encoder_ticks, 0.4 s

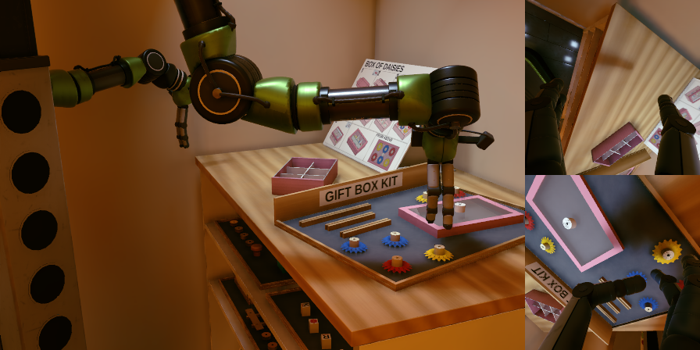R joints 67 10 84 57 -95 91, 374 -579 92, 27 12 -96, -86 -42 -29, 34, tips 0 27 115, 12 94 135, -12 62 147. L joints -5 -4 101 23 -39 157, 573 129 110, 33 -17 -93, 88 -29 37, 126, tips 0 75 146, 12 -74 147, -12 -74 147. Torso joints 720. Base. Camera -574 -872 413, 78 55 -28, 57 -82 -3
2815,2165,3000,2700,968,3084,34,0,27,115,12,94,135,-12,62,147,1991,2004,3198,2312,1607,3838,126,0,75,146,12,-74,147,-12,-74,147,720,0,0,2048

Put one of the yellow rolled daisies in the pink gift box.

2823,2175,2969,2701,971,3063,34,0,27,115,12,95,135,-12,62,147,1991,2004,3198,2312,1607,3838,126,0,75,145,12,-74,147,-12,-73,147,720,0,0,2048
